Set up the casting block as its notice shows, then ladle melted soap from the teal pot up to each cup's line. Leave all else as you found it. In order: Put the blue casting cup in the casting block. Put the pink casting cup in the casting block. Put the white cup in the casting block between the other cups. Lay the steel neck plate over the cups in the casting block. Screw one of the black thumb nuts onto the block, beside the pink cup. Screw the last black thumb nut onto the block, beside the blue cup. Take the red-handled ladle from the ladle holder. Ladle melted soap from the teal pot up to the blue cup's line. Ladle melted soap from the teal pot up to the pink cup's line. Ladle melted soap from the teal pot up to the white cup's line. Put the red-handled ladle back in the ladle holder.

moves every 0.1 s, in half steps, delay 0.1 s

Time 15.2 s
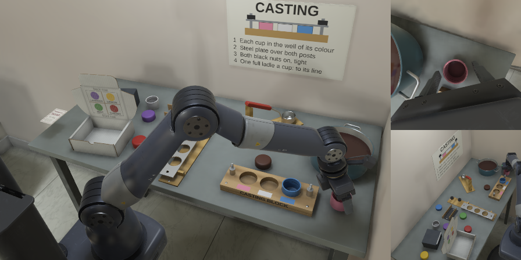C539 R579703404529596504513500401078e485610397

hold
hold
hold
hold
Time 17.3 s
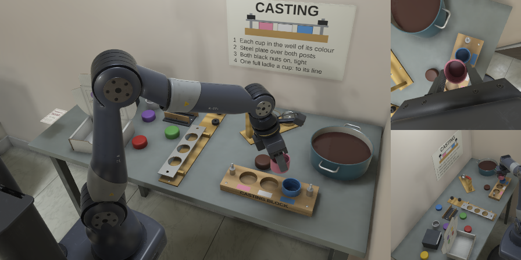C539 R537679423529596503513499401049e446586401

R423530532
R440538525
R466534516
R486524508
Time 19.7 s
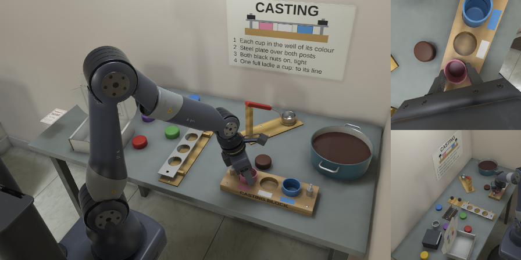C539 R518700431529596504513500401049e444586404

R500502500
hold
hold
R500502500500500500517
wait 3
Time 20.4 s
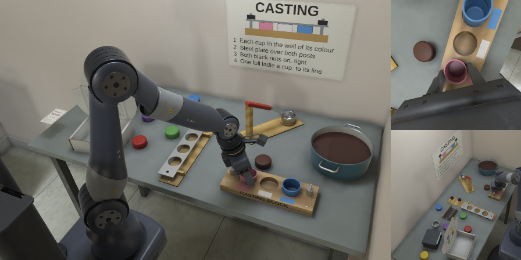C539 R518701431529596504513500401064e445586404

hold
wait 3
R500480500
R498460502
R487446514500496500500
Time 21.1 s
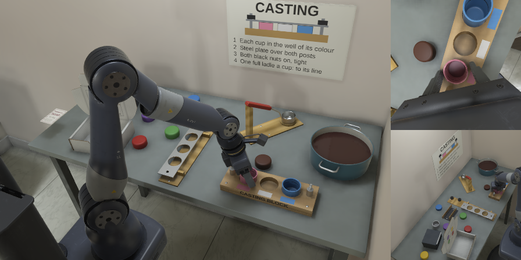C539 R518698431529596504513500401066e442585403

R476444530500490502512
R459452555500482502500
R447468575500474502500
R439482586500468502500
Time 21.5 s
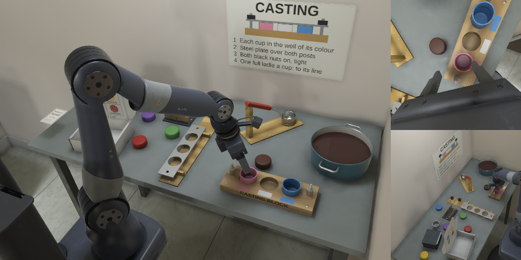C539 R513688438528596506521500402078e435583402

R436492589499462504500
R434500587499458504500
R434502589499452504500
R434502591499450504500
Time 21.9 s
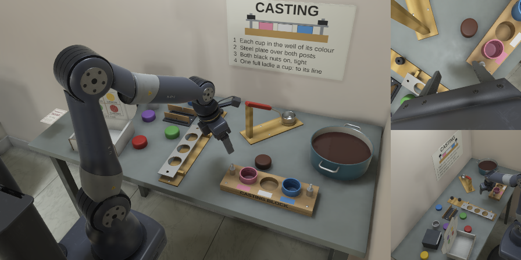C539 R498686459523596513550500413078e431583404

R433504593497446504500
R432504591497442504500
R434504587497442504500
R432504589497440504500
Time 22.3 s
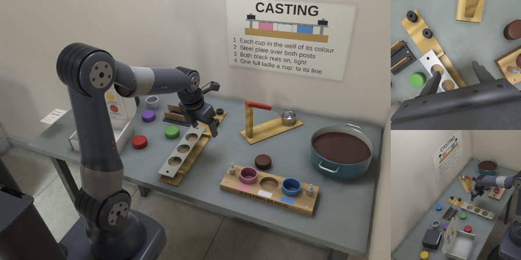C539 R483686479514597518580499441078e432584411

R432502589498440502500
R434502587498440502500
R435502585498442502500
R434502587498442502500
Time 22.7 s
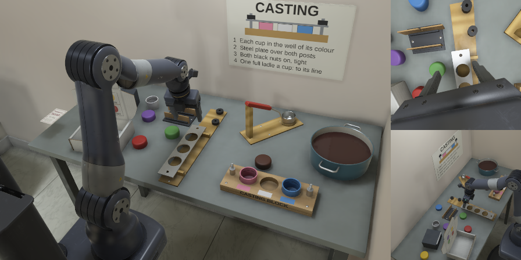C539 R471687495506598520597499476078e433586419

R435502585496444501500
R435502585496448499500
R433502585498450500500
R435502583498454500500
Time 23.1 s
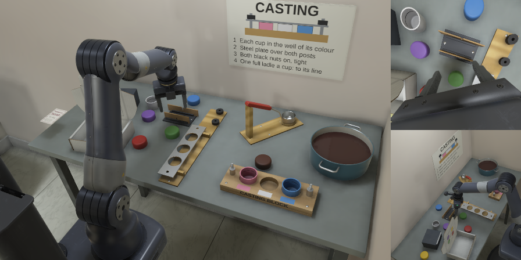C539 R456688515497598517598499518078e433592432

R435502583498458500500
R437500582498464500500
R439500582500468500500
R445504573500476500500
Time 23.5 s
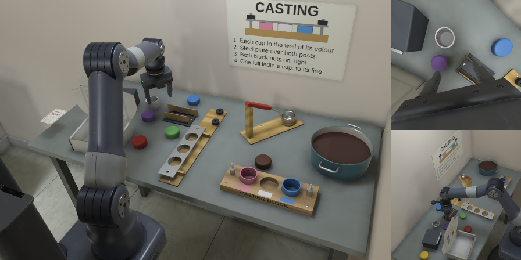C539 R442688533493599513588500548078e430600447

R454506560500484500500
R472508539500490500500
R486510520
R495510507502498500500
